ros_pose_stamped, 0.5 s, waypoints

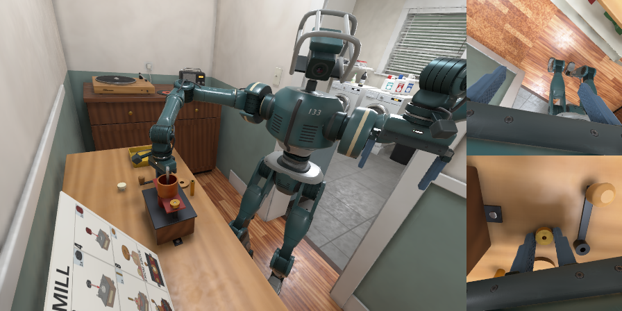R 491 -319 20, 0 -1 -100, -11 -99 1, 28. L 357 312 316, 0 0 -100, 0 -100 0, 110. Base. Camera 912 220 529, -76 -45 -47, -56 82 13
right_pose: {position: {x: 0.4913, y: -0.3191, z: 0.0198}, orientation: {x: 0.998, y: -0.055, z: -0.001, w: 0.005}}
right_gripper: {position: 0.0281}
left_pose: {position: {x: 0.3569, y: 0.3121, z: 0.3161}, orientation: {x: 1.000, y: 0.000, z: 0.000, w: 0.000}}
left_gripper: {position: 0.1100}
base: {forward: 0.0000, left: 0.0000, turn_left: 0.000}

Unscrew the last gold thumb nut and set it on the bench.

right_pose: {position: {x: 0.4916, y: -0.3181, z: 0.0327}, orientation: {x: 0.999, y: -0.054, z: -0.002, w: 0.005}}
right_gripper: {position: 0.0337}
left_pose: {position: {x: 0.3570, y: 0.3121, z: 0.3161}, orientation: {x: 1.000, y: 0.000, z: 0.000, w: 0.000}}
base: {forward: -0.0001, left: -0.0001, turn_left: 0.000}
